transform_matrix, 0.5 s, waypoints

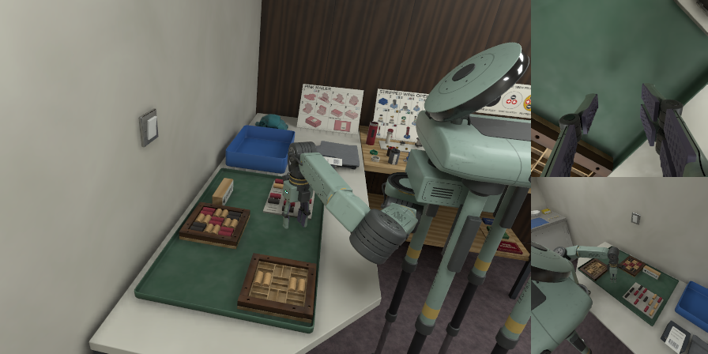R 556 22 81, 0 1 -100, -80 -61 0, 50. Base. Camera 515 989 741, 13 -88 -46, -98 -18 6
matrix: 0.606 -0.795 0.000 0.556 -0.795 -0.606 0.005 0.022 -0.004 -0.003 -1.000 0.081; gripper: 0.050
base: 0.000 0.000 0.000

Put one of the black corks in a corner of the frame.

matrix: 0.035 -0.999 -0.001 0.591 -0.999 -0.035 -0.003 -0.130 0.003 0.001 -1.000 0.078
